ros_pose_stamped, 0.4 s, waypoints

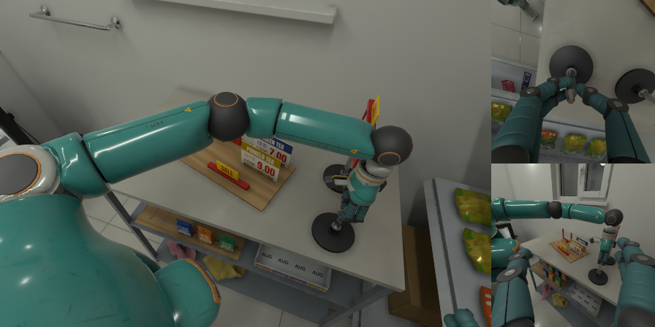R 320 -195 1171, 33 94 -7, 94 -33 8, 126, tips 0 -75 146, 12 74 147, -12 74 147. L 564 -6 944, 0 2 -100, 67 74 2, 4, tips 0 11 144, 12 -9 145, -12 -12 146. Base. Camera 177 -114 1487, 38 53 -76, 82 -57 1
right_pose: {position: {x: 0.3205, y: -0.1953, z: 1.1710}, orientation: {x: -0.580, y: -0.447, z: -0.573, w: 0.368}}
right_gripper: {position: 0.1261}
right_thumb: {thumb_x: 0.0000, thumb_y: -0.0749, thumb_z: 0.1456}
right_index: {index_x: 0.0115, index_y: 0.0736, index_z: 0.1467}
right_middle: {middle_x: -0.0115, middle_y: 0.0736, middle_z: 0.1467}
left_pose: {position: {x: 0.5642, y: -0.0059, z: 0.9443}, orientation: {x: -0.358, y: -0.934, z: -0.009, w: 0.001}}
left_gripper: {position: 0.0041}
left_thumb: {thumb_x: 0.0000, thumb_y: 0.0111, thumb_z: 0.1445}
left_index: {index_x: 0.0115, index_y: -0.0086, index_z: 0.1454}
left_middle: {middle_x: -0.0115, middle_y: -0.0115, middle_z: 0.1459}
base: {forward: 0.0000, left: 0.0000, turn_left: 0.000}

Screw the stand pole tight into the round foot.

right_pose: {position: {x: 0.3209, y: -0.1954, z: 1.1707}, orientation: {x: -0.580, y: -0.447, z: -0.573, w: 0.369}}
left_pose: {position: {x: 0.5657, y: -0.0097, z: 0.9420}, orientation: {x: -0.727, y: -0.686, z: -0.008, w: 0.003}}
left_gripper: {position: 0.0000}
left_thumb: {thumb_x: 0.0000, thumb_y: -0.0057, thumb_z: 0.1365}
left_index: {index_x: 0.0115, index_y: 0.0019, index_z: 0.1409}
left_middle: {middle_x: -0.0115, middle_y: 0.0025, middle_z: 0.1404}
base: {forward: -0.0002, left: 0.0000, turn_left: 0.000}
